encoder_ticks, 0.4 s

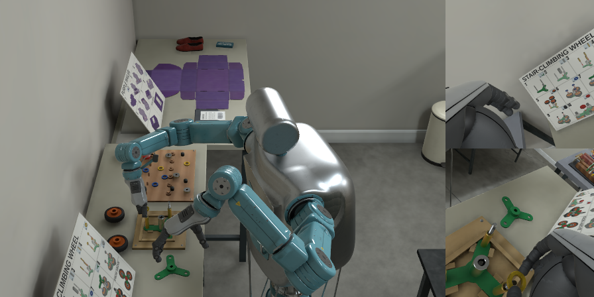R joints 72 46 -57 95 92 -89 -35, 475 -221 89, -16 -21 -97, 15 96 -23, 9, tips 18 29 107, 18 63 108, 6 45 63. L joints 138 61 -83 99 93 -99 38, 464 328 422, 0 0 -100, -100 0 0, 96, tips 15 12 123, 21 -106 124, 4 -106 125. Torso joints 286. Base. Camera 668 1327 1437, -24 -78 -58, -96 29 0
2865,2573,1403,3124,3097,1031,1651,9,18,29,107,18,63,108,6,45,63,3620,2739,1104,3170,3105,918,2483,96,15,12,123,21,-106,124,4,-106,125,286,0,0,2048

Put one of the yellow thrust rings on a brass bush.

2829,2571,1393,3115,3073,1065,1629,0,18,35,104,18,58,106,6,45,63,3621,2739,1104,3170,3105,918,2483,96,15,12,123,21,-106,124,4,-106,125,286,0,0,2048
